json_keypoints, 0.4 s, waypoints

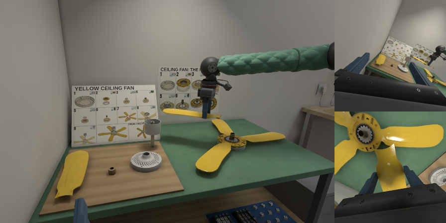R 702 -418 169, 0 0 -100, -36 93 0, 72. L 508 285 213, 91 -41 8, -42 -89 20, 110. Base. Camera 277 292 416, 66 -69 -29, -72 -69 3
{"right": {"points": [701.9, -418.1, 289.3, 718.0, -460.7, 169.2, 685.4, -375.0, 169.4]}, "left": {"points": [398.7, 333.9, 204.1, 480.4, 226.9, 226.2, 534.8, 342.1, 200.7]}, "base": [0.0, 0.0, 0.000]}

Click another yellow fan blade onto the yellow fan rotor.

{"right": {"points": [695.2, -444.8, 200.5, 710.7, -480.5, 80.6, 680.3, -409.8, 80.3]}, "left": {"points": [399.1, 334.0, 204.0, 480.9, 227.0, 225.8, 535.3, 342.3, 200.5]}}
